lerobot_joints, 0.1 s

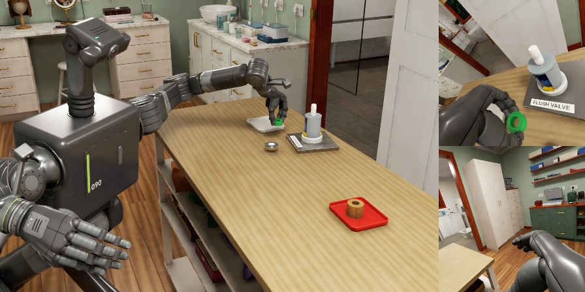R joints 17 52 43 142 -105 83 -111, 389 -303 227, 50 65 -58, 87 -42 28, 96, tips 15 -12 123, 21 106 124, 4 106 125, -13 107 122, -28 104 102. L joints 111 109 -86 107 54 -96 72, 287 672 89, 1 0 -100, -15 -99 0, 29, tips 15 -23 124, 25 -67 126, 6 -67 125, -9 -41 58, -21 -40 53. Torso joints 196. Base. Camera 888 -785 699, -46 79 -41, 87 49 -2
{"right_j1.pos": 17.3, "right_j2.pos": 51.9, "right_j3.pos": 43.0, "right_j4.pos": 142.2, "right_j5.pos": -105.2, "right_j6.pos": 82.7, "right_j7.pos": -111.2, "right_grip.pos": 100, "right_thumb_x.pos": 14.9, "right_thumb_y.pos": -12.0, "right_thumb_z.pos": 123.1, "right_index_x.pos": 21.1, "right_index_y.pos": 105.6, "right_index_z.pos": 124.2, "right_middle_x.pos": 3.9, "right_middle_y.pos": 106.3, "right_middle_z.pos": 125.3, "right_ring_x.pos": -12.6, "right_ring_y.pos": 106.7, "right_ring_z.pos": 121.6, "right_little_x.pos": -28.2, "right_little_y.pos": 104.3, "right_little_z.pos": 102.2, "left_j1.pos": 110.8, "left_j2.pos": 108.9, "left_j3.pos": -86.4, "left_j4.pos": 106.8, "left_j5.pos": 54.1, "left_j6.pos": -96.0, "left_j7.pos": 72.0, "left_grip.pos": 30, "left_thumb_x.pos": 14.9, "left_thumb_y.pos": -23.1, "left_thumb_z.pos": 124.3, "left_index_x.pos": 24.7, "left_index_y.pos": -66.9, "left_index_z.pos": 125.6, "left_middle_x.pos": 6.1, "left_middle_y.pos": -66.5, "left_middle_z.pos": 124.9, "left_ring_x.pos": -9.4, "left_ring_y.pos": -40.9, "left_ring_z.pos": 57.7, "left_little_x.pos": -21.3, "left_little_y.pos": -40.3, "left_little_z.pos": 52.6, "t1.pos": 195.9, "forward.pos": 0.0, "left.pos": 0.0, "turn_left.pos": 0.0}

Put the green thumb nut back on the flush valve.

{"right_j1.pos": 17.3, "right_j2.pos": 51.9, "right_j3.pos": 43.0, "right_j4.pos": 142.2, "right_j5.pos": -105.2, "right_j6.pos": 82.8, "right_j7.pos": -111.2, "right_grip.pos": 100, "right_thumb_x.pos": 14.9, "right_thumb_y.pos": -12.0, "right_thumb_z.pos": 123.1, "right_index_x.pos": 21.1, "right_index_y.pos": 105.6, "right_index_z.pos": 124.2, "right_middle_x.pos": 3.9, "right_middle_y.pos": 106.3, "right_middle_z.pos": 125.3, "right_ring_x.pos": -12.6, "right_ring_y.pos": 106.7, "right_ring_z.pos": 121.6, "right_little_x.pos": -28.2, "right_little_y.pos": 104.3, "right_little_z.pos": 102.2, "left_j1.pos": 110.7, "left_j2.pos": 102.9, "left_j3.pos": -82.0, "left_j4.pos": 102.2, "left_j5.pos": 52.8, "left_j6.pos": -106.2, "left_j7.pos": 77.6, "left_grip.pos": 14, "left_thumb_x.pos": 17.5, "left_thumb_y.pos": -41.1, "left_thumb_z.pos": 120.1, "left_index_x.pos": 22.7, "left_index_y.pos": -56.6, "left_index_z.pos": 122.7, "left_middle_x.pos": 6.3, "left_middle_y.pos": -60.6, "left_middle_z.pos": 122.8, "left_ring_x.pos": -10.0, "left_ring_y.pos": -41.7, "left_ring_z.pos": 56.5, "left_little_x.pos": -21.0, "left_little_y.pos": -40.4, "left_little_z.pos": 52.6, "t1.pos": 195.7, "forward.pos": 0.0, "left.pos": 0.0, "turn_left.pos": 0.0}
